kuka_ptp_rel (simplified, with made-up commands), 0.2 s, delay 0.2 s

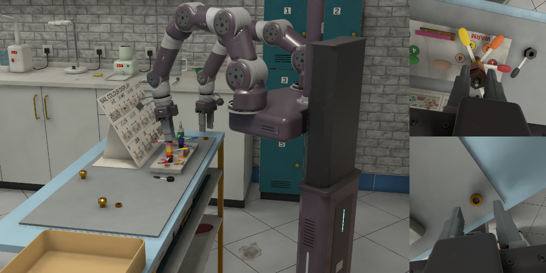R joints -3 58 19 70 0 33 -1, 539 -166 62, 1 0 -100, 7 -100 0, 44. L joints 2 21 52 77 8 39 -159, 415 179 132, -14 -9 -99, -49 87 -1, 23. Torso joints 825. Base. Camera -841 1406 698, 63 -71 -31, -75 -66 -1

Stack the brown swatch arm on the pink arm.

L: PTP_REL {A1 -0.06, A2 -0.02, A3 0.02, A4 0.03, A5 -0.14, A6 -0.14, A7 0.42}
L: GRIP(17.4)
